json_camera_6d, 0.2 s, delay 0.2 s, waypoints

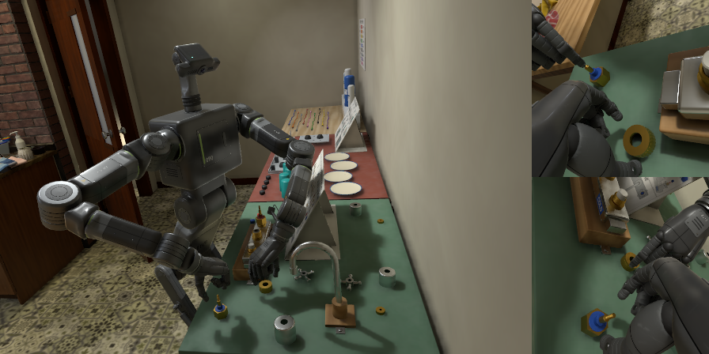R -143 322 1039, 11 92 36, 71 -33 62, 31, tips 15 15 124, 15 78 125, 6 43 74, -10 40 66, -21 39 60. L -2 310 1136, 11 92 37, 89 -26 39, 35, tips 15 -13 125, 15 -81 126, 6 -43 74, -10 -40 66, -21 -39 59. Base. Camera 747, -11 -92 -36
{"right": {"position": [-0.143, 0.322, 1.039], "rotation": [-0.693, -0.194, 0.695, 0.713, -0.328, 0.620], "gripper": 0.031, "thumb": [0.015, 0.015, 0.124], "index": [0.015, 0.078, 0.125], "middle": [0.006, 0.043, 0.074], "ring": [-0.010, 0.040, 0.066], "little": [-0.021, 0.039, 0.060]}, "left": {"position": [-0.002, 0.310, 1.136], "rotation": [-0.451, -0.281, 0.848, 0.886, -0.259, 0.385], "gripper": 0.035, "thumb": [0.015, -0.013, 0.125], "index": [0.015, -0.081, 0.126], "middle": [0.006, -0.043, 0.074], "ring": [-0.010, -0.040, 0.066], "little": [-0.021, -0.039, 0.059]}, "base": [0.000, 0.000, 0.000]}

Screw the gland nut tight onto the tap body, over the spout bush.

{"right": {"position": [-0.143, 0.322, 1.039], "rotation": [-0.693, -0.194, 0.695, 0.713, -0.328, 0.620], "gripper": 0.032, "thumb": [0.015, 0.015, 0.124], "index": [0.014, 0.079, 0.125], "middle": [0.006, 0.043, 0.074], "ring": [-0.010, 0.040, 0.066], "little": [-0.021, 0.039, 0.060]}, "left": {"position": [-0.002, 0.332, 1.147], "rotation": [-0.440, -0.285, 0.852, 0.892, -0.251, 0.377], "gripper": 0.035, "thumb": [0.015, -0.012, 0.125], "index": [0.015, -0.081, 0.126], "middle": [0.006, -0.043, 0.074], "ring": [-0.010, -0.040, 0.066], "little": [-0.021, -0.039, 0.060]}, "base": [0.000, 0.000, 0.001]}
